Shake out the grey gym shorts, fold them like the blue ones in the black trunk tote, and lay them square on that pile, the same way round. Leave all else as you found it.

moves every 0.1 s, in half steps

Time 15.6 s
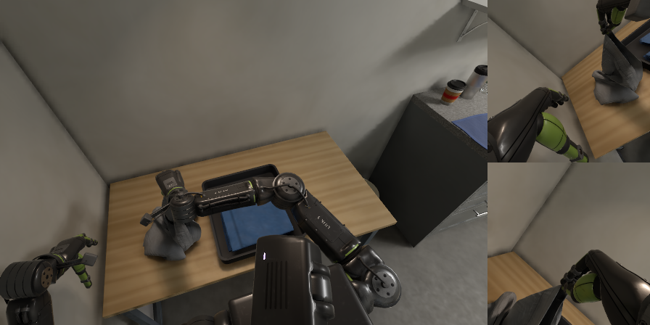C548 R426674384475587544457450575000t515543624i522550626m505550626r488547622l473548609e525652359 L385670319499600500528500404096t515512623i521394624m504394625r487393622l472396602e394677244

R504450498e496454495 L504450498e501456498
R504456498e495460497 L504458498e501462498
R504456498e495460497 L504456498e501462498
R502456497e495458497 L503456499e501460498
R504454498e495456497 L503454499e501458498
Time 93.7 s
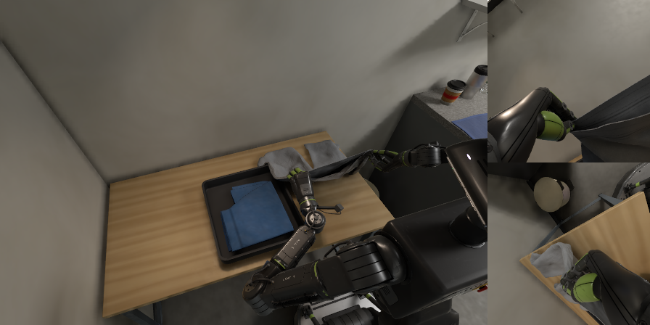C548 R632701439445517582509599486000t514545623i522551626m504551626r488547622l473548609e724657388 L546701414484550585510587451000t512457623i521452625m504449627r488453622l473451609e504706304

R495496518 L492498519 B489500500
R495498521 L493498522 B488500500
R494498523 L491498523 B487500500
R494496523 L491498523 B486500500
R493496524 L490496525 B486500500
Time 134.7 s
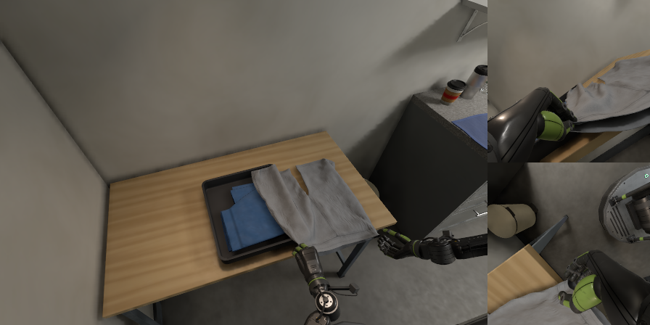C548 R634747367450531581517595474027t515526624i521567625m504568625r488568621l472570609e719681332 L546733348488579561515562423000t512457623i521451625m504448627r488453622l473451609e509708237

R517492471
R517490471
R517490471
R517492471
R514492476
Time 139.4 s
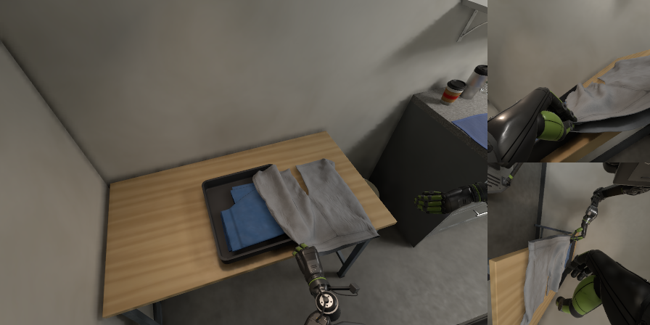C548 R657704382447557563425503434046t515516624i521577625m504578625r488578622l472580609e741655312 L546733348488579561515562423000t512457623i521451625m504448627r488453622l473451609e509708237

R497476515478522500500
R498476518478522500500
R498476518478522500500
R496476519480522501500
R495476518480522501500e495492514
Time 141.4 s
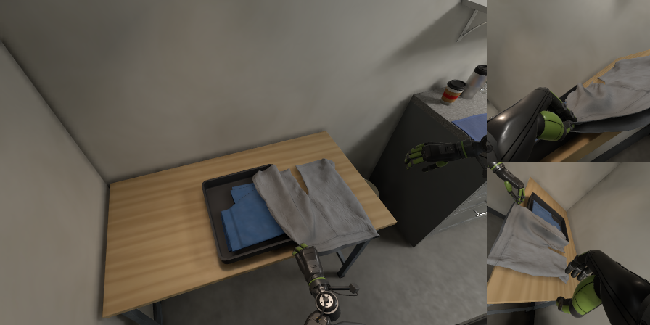C548 R654686405485596522404480520046t515516624i521577625m504578625r488578622l472580609e728648331 L546733348488579561515562423000t512457623i521451625m504448627r488453622l473451609e509708237

R495488518483518500500
R494488515486516500500e482482516
R495490514487514501500
R497490512488512499500
R498492511490510500500
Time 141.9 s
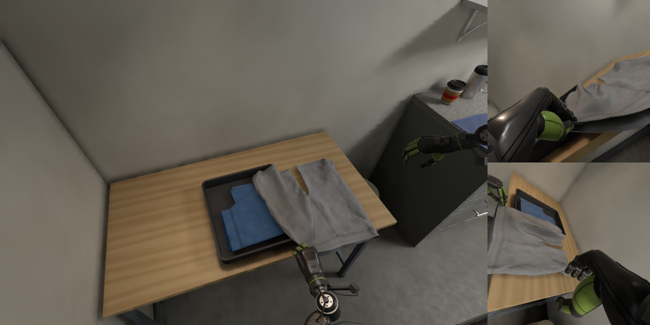C548 R653684409487599511408484535046t515516624i521577625m504578625r488578622l472580609e723644336 L546733348488579561514562423000t512457623i521451625m504448627r488453622l473451609e509709237

R496494509493508500500
R497496505493506500500
R498494503496506499500
R499494502497504501500
hold
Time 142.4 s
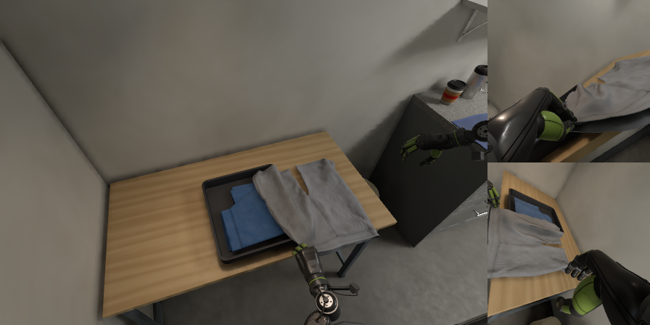C548 R653683411487599506410485540046t515516624i521577625m504578625r488578622l472580609e721643338 L546733348488579561515562423000t512457623i521451625m504448627r488453622l473451609e509708237

R498498499
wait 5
R498496496
hold
hold
hold
hold
L501498498 B500500501
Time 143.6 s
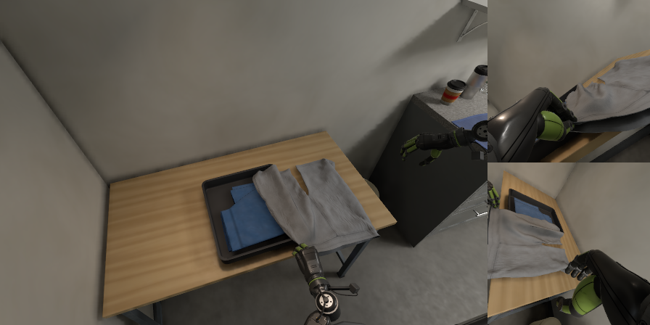C548 R652683411487599506410485540046t515516624i521577625m504578625r488578622l472580609e721643338 L546733348488579561515562423000t512457623i521451625m504448627r488453622l473451609e509708237

B501499502
L502498497 B502498504
L504498498500502500500 B502498505
R500498500498500499500 L506498499 B502498506
R499498497 L504498498500504500500 B503497508
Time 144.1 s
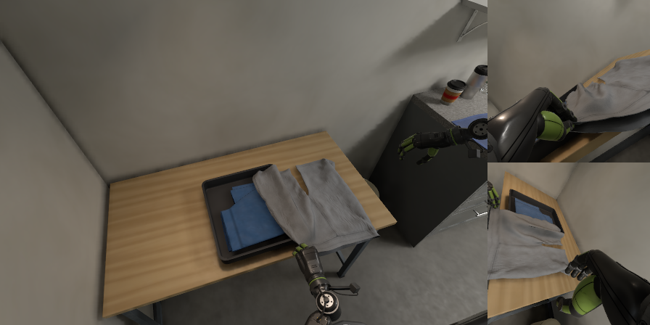C548 R650683413487599505409486539046t515516624i521577625m504578625r488578622l472580609e720643340 L546733348488579561515562423000t512457623i521451625m504448627r488453622l473451609e510709237

L507498497 B504497509
L508498498500504500500 B504497510
L508498498500504500500 B504496511
L508498498500506500500 B505495512
L511498498501506498500 B506495513
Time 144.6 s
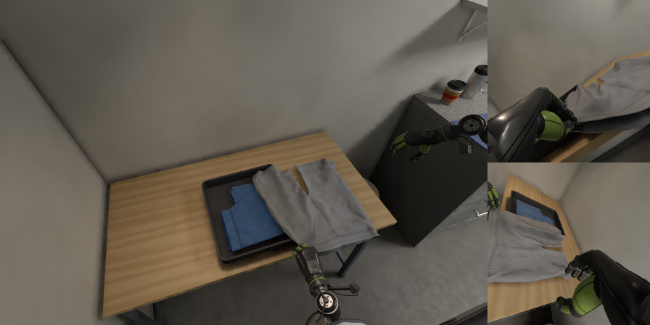C548 R645683417487599505407486535046t515516624i521577625m504578625r488578622l472580609e718643347 L546733347488579561515562423000t512457623i521451625m504448627r488453622l473451609e512708236

L511498498500506500500e496490502 B506495514
L510498500500506500500 B506495515
L510498500500506500500 B507494516
L512500496498506499500 B507493517
L514498497500508500500 B507493518
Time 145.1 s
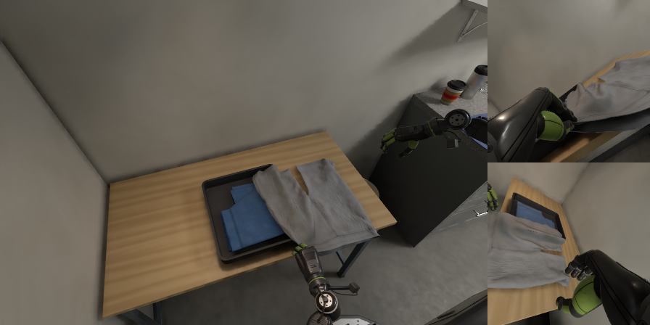C548 R637683423487599504405486529046t515516624i521577625m504578625r488578622l472580609e714643357 L546733348488579560515561422000t512457623i521451625m504448627r488453622l473451609e514707234

L516496498500508500500 B508493519
L514498497500508500500 B508493520
L513498499500508500500 B508493521
L514498497500508500500 B509493521
L517496497501508498500 B509492522
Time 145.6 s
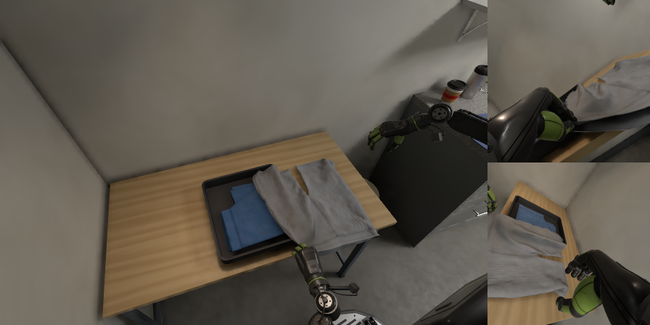C548 R626683429486599503403486522046t515516624i521577625m504578625r488578622l472580609e708643369 L545733347488579560515561423000t512457623i521451625m504448627r488453622l473451609e518706232

L517498500500508500500 B509492522
L517498500500510500500 B509492523
L518498498500510500500 B510491523
L517498497500510500500 B510491524
L518498498500510500500 B510491524
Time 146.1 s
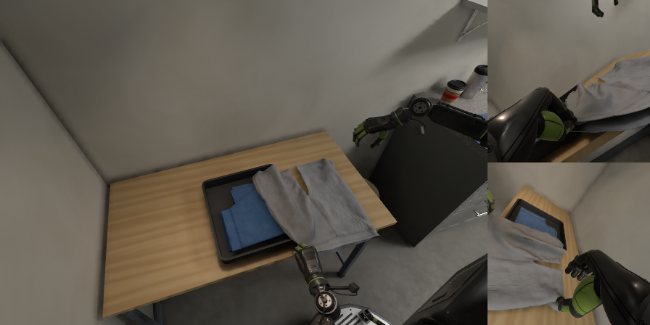C548 R614683435486599502402486513046t515516624i521577625m504578625r488578622l472580609e701643383 L545733347488579560515561422000t512457623i521451625m504448627r488453622l473451609e522706230

L517498500500510500500 B510491525
L518498498500510500500 B510491525
L518498498501510498500 B510491525
L517498497501510498500 B510491525
L518498498500510500500 B511491525
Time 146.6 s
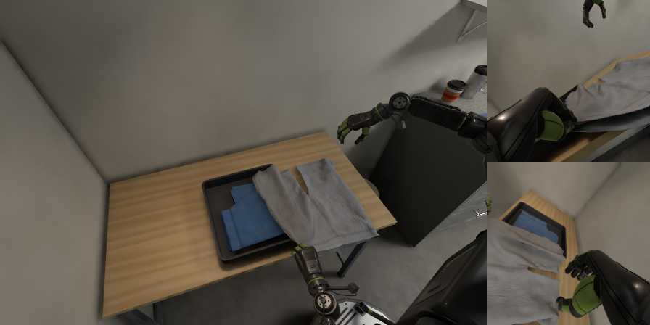C548 R601683440486599501401486505046t515516624i521577625m504578625r488578622l472580609e691643397 L545733347489579560515561423000t512457623i521451625m504448627r488453622l473451609e527705228

L518498498500508500500 B511491525
L518498498500510500500 B510491524
L518498498500510500500 B510492524
L518496498502510501500 B510492524
L517498497500510500500 B510491525
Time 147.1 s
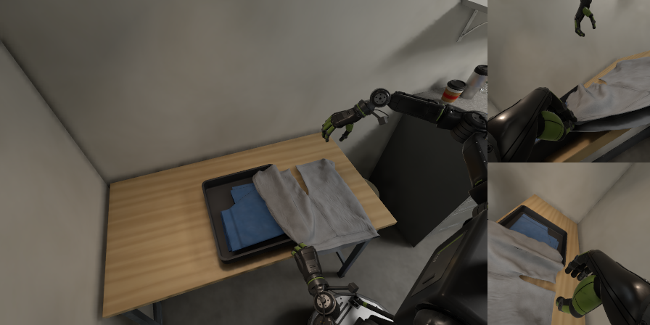C548 R585683445486599499401486495046t515516624i521577625m504578625r488578622l472580609e680643410 L545733347488579561515562423000t512457623i521451625m504448627r488453622l473451609e531704226

L517498497500508500500 B509491524
L518498498500508500500 B509492523
L518498498500510500500 B509492522
L516498498500510500500 B510492522
L516498498500508500500 B509492522
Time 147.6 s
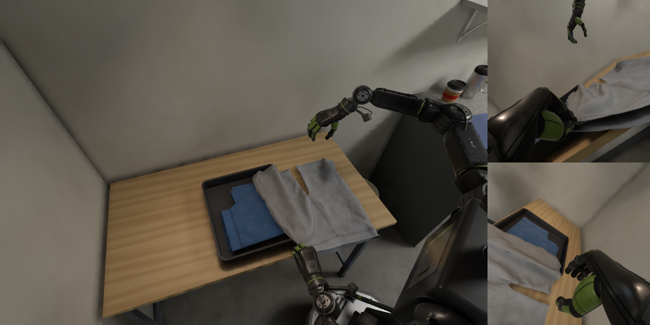C548 R571683447486599498402486486046t515516624i521577625m504578625r488578622l472580609e669643421 L544733347488579560515561423000t512457623i521451625m504448627r488453622l473451609e536703225

L516498498500508500500 B509492521
L516496498500508500500 B508492520
L516496498500508500500 B508493520
L514498497500508500500 B507494519
L512498496500506500500 B507494518
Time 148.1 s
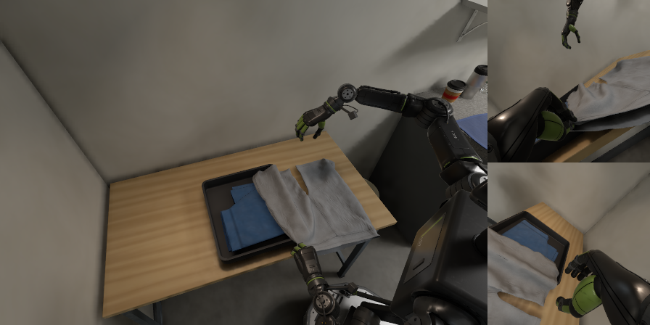C548 R560683449486599497403486479046t515516624i521577625m504578625r488578622l472580609e659643429 L544733347488579560515561422000t512457623i521451625m504448627r488453622l473451609e539702225

L512498496500506500500 B507494517
L514498497500506500500 B507494516
L511500498500506500500 B506494515
L510498500500506500500 B506495514
L511498498500506500500 B505495513
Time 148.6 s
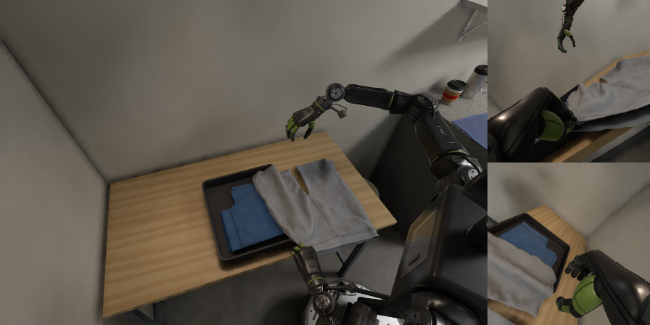C548 R550683449487599496405486473046t515516624i521577625m504578625r488578622l472580609e650643436 L544733347488579560515561422000t512457623i521451625m504448627r488453622l473451609e542702224

L509498497 B505496511
L507498497500504500500 B504496510
L508498498 B504497509
L507498497500504500500 B503497509
L507498497e493496500 B503497507
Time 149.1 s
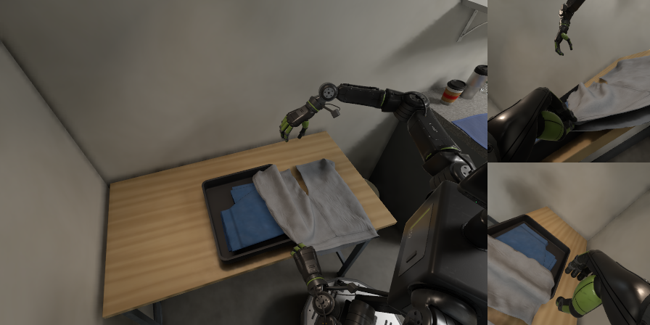C548 R544683449487599496406486470046t515516624i521577625m504578625r488578622l472580609e644643440 L544733347488579560516561422000t512457623i521451625m504448627r488453622l473451609e544701224

L504498498e494496501 B503498506
L504498498502502501500e497498501 B502498505
hold
B501499502
hold
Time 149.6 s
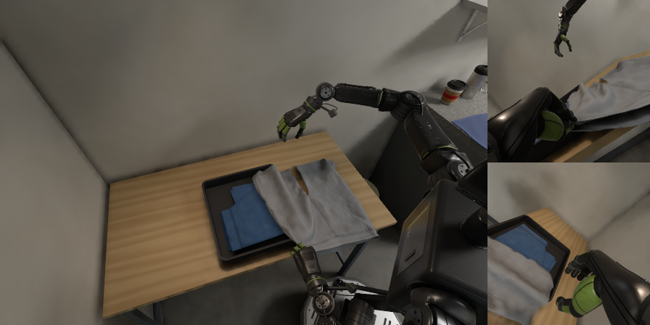C548 R542683449487599496406486468046t515516624i521577625m504578625r488578622l472580609e642643441 L544733347487579561515562423000t512457623i521451625m504448627r488453622l473451609e544701224

L501498498
hold
hold
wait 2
Re496522502
Re499536502
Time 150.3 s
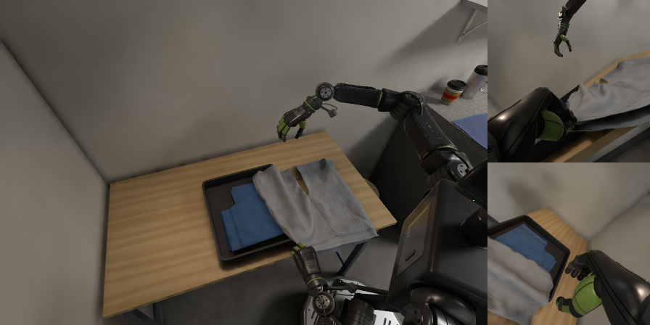C548 R542683449487599496406486468046t515516624i521577625m504578625r488578622l472580609e642644441 L544733347487579561516562423000t512457623i521451625m504448627r488453622l473451609e544701224

Re496536502
Re493534503
Re491536499 Le502498501
Re491536499
Re489534498
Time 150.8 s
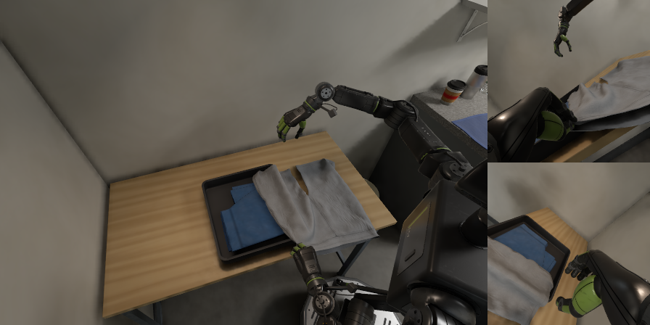C548 R542683449487599496406486468046t515516624i521577625m504578625r488578622l472580609e640654442 L544733347487579561516562423000t512457623i521451625m504448627r488453622l473451609e544701224

Re488536497
Re486536495
Re485538494
Re481540492
Re480540491
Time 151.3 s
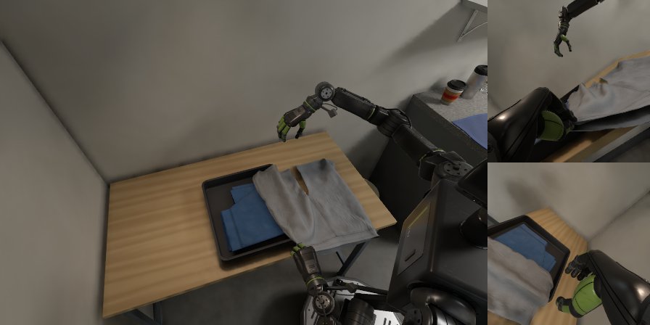C548 R542683449487599496406486468046t515516624i521577625m504578625r488578622l472580609e637664440 L544733347487579561516562423000t512457623i521451625m504448627r488453622l473451609e544701224

R502500497e478540490
R501500498500500500500e475540488
Re471538485
Re468538483
R502498497e472532484
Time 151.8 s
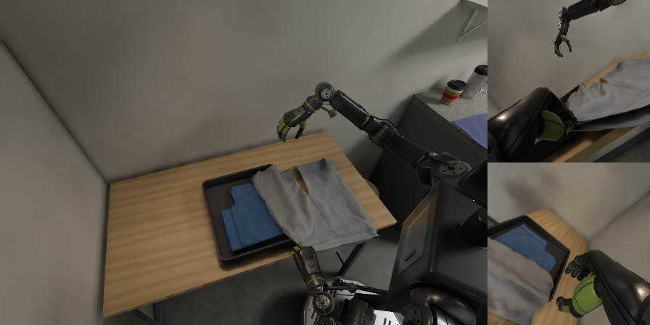C548 R542683449486599496406486468046t515516624i521577625m504578625r488578622l472580609e630675437 L544733347487579561516562423000t512457623i521451625m504448627r488453622l473451609e544701224

R506498499e487518491
R511500502500502500500
R520502506
R528504509
R533508512499500502500
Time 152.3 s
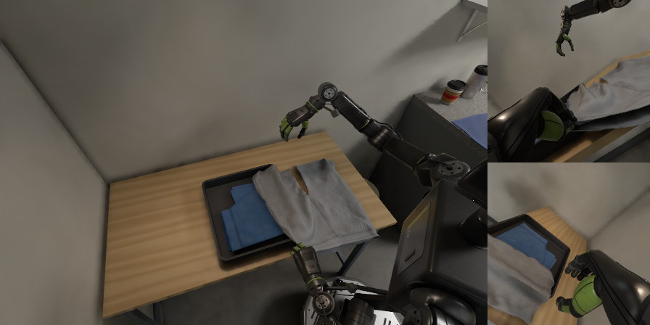C548 R546684450486599496406486469046t515516624i521577625m504578625r488578622l472580609e631678436 L544733347487579561516562423000t512457623i521451625m504448627r488453622l473451609e544701224

R539510517499502502500
R547512520499502502500
R554516524501502503500
R556518524501502503500
R556518524499504502500
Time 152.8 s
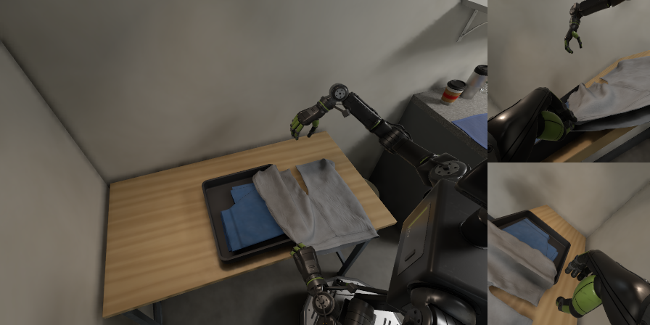C548 R557688456484599496406484471046t515516624i521577625m504578625r488578622l472580609e644680436 L544733347488579561516562423000t512457623i521451625m504448627r488453622l473451609e544701224

R553520522
R554520520499502502500
R554522520501502503500
R554522520501504503500
R555524518
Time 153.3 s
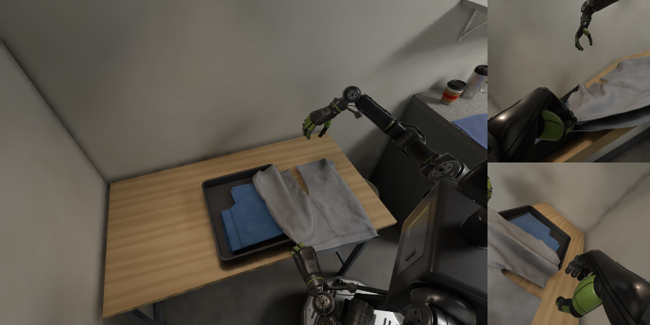C548 R573695463482598495405481474046t515516624i521577625m504578625r488578622l472580609e658681434 L544733347487579561516562423000t512457623i521451625m504448627r488453622l473451609e544701224

R554524517499502502500
R552524516499502502500
R553524514499504502500
R553524514
R554526513501502503500
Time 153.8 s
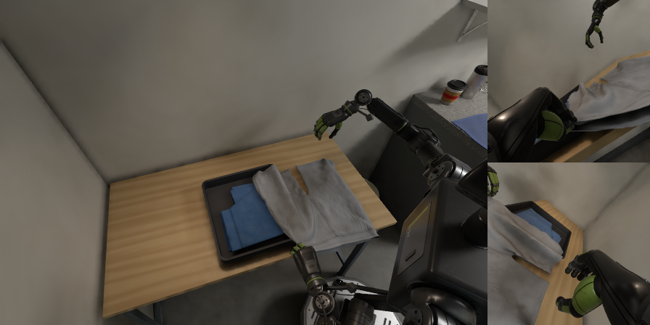C548 R587702468480598495405479476046t515516624i521577625m504578625r488578622l472580609e670682431 L544733347487579561516562423000t512457623i521451625m504448627r488453622l473451609e544701224

R553528512499502504500
R554530510498502506500
R553530512498502506500
R551530510498502506500
R549532509498502506500
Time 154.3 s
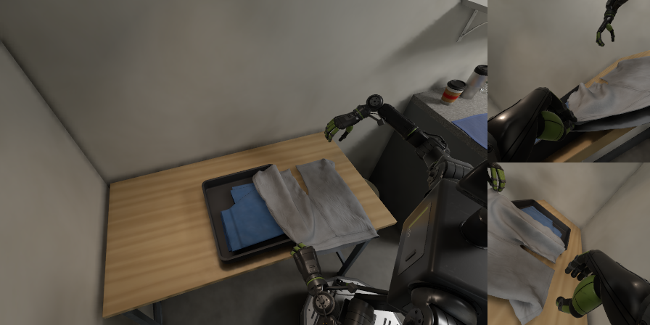C548 R601710472474596494406473478046t515516624i521577625m504578625r488578622l472580609e678687425 L544733347487579561516562423000t512457623i521451625m504448627r488453622l473451609e544701224

R551534510498502506500
R550536512498502506500
R548536511498502506500
R548536508498502506500
R545534509499502504500
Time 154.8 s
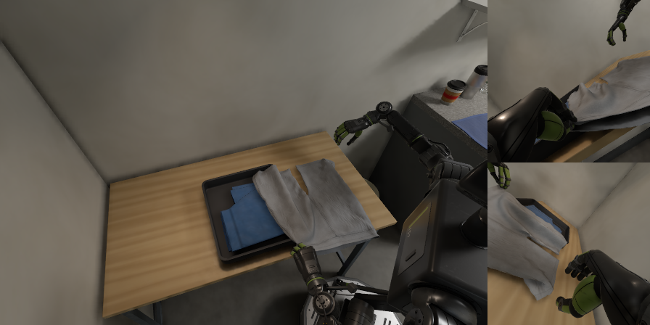C548 R614720476467594493408466481046t515516624i521577625m504578625r488578622l472580609e681692420 L544733347487579561516562423000t512457623i521451625m504448627r488453622l473451609e544701224

R539532507499502504500
R532526507499502504500
R525520505
R518514502501500503500
R511508502
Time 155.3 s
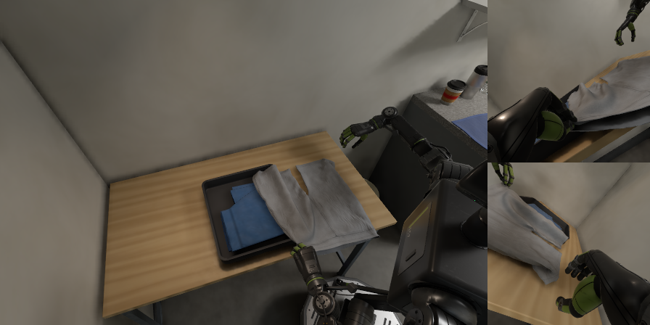C548 R622727478464593493409463482046t515516624i521577625m504578625r488578622l472580609e681694418 L544733347487579561516562423000t512457623i521451625m504448627r488453622l473451609e544701224

R506504502
hold
R499498497
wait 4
R498496499
hold
R498498499
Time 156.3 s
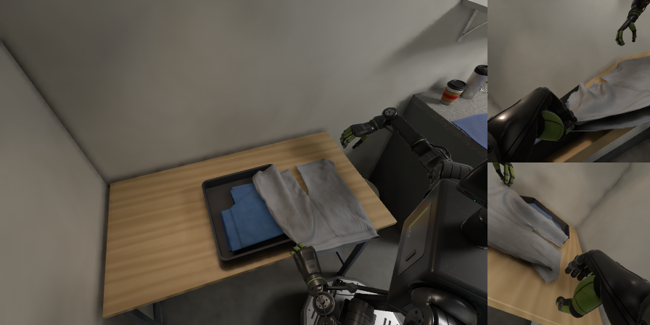C548 R623728479463593493409463482046t515516624i521577625m504578625r488578622l472580609e681694418 L544733347487579561516562423000t512457623i521451625m504448627r488453622l473451609e544701224

hold
hold
R496498495t500504500i500496500m500497500r500497500l500497500
R488502492t500505500i500495500m500496500r500495500l500495500
R482506488499498497500m500496500
R474510485501496496500t500504500m500499500
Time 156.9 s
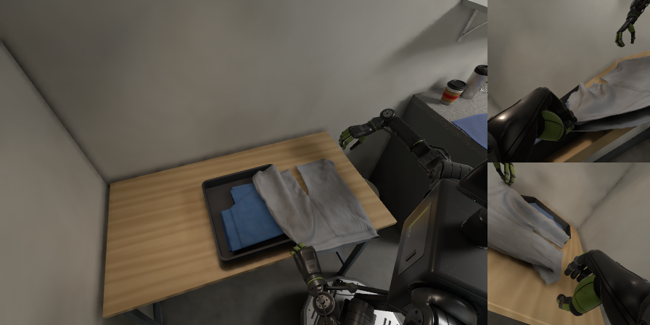C548 R620730477464593493409464481038t515521624i521573625m504574625r488573622l472576609e681695418 L544733347487579561516562423000t512457623i521451625m504448627r488453622l473451609e544701224

R471514483502496494500t501513498i500494499m500497500e498502499
R469518481502496494500t500504499i500497499m500499500
R472520484502496494500t500497500i500501500
R474520485502496494500
R476520486502496494500
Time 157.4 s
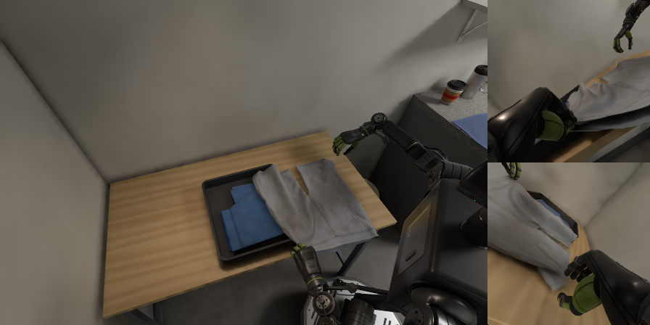C548 R613736473470595493408469477035t515522624i521572625m504573625r488573622l472576609e679697418 L544733347487579561516562423000t512457623i521451625m504448627r488453622l473451609e544701224

R476522486502496494500
R479524488502496494500
R481526492502496494500
R483528493
R485528494
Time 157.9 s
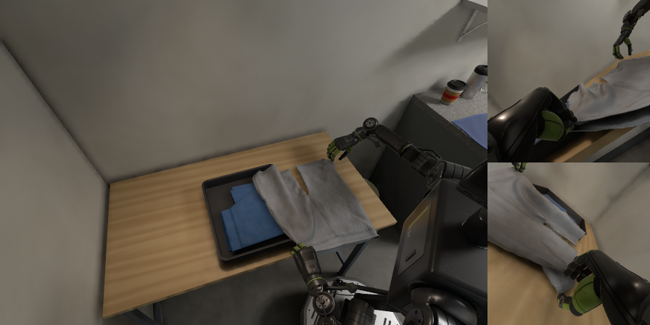C548 R608743471475597493407474474036t515521624i521572625m504573625r488573622l472576609e675699418 L544733347487579561516562423000t512457623i521451625m504448627r488453622l473451609e544701224

R489528495
R492526494
R493518496
R495510497
R499508497
